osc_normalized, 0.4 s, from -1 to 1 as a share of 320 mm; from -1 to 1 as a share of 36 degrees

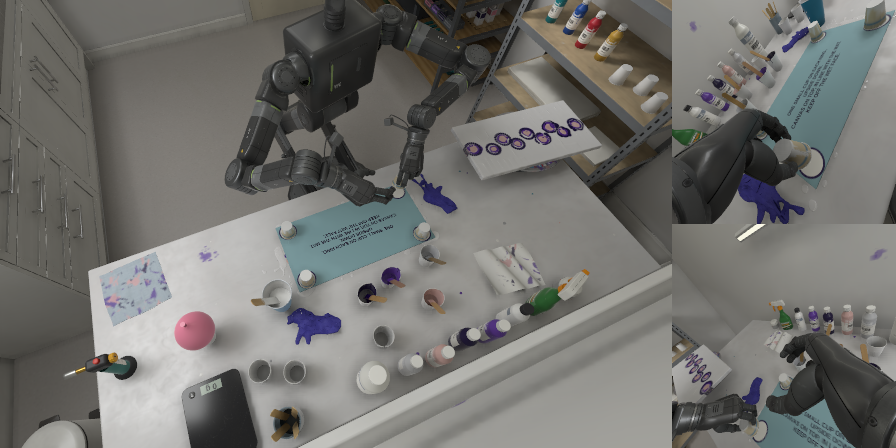R 494 -209 320, 0 83 -55, 100 -1 -2, 63, tips 15 8 124, 24 86 125, 6 86 125, -10 40 66, -22 39 60. L 427 -15 103, 0 -3 -100, -65 76 -2, 32, tips 15 -23 125, 24 -70 126, 6 -70 125, -10 -41 59, -21 -41 53. Base. Camera 840 -638 1097, -37 29 -89, 62 79 0

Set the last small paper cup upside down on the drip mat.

[-0.001, 0.001, -0.002, -0.011, -0.013, 0.001, -0.33, 0.000, 0.000, 0.000, 0.000, 0.000, 0.000, 0.000, 0.000, 0.000, 0.000, 0.000, 0.000, 0.000, 0.000, 0.000, -0.002, 0.004, -0.003, 0.013, 0.009, -0.013, 0.64, 0.000, 0.000, 0.000, 0.000, 0.000, 0.000, 0.000, 0.000, 0.000, 0.000, 0.000, 0.000, 0.000, 0.000, 0.000, 0.000, 0.000, 0.000]
